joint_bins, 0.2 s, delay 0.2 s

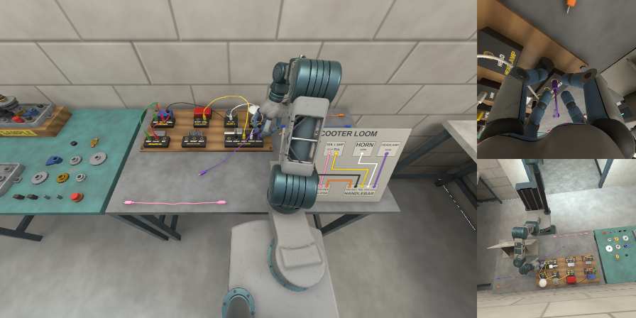R joints -9 16 30 93 -30 68 -152, 579 69 924, -23 21 -95, -96 11 25, 43, tips 0 -36 161, 25 0 158, 0 26 158, -26 0 157. Torso joints 577. Base. Head 2 56. Camera 9 165 1536, 56 2 -83, 3 -100 0

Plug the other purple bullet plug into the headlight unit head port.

132 130 133 107 85 142 167 56 128 140 126 128 128 128 128 128 128 128 128 128 128 128 128 128 128 128
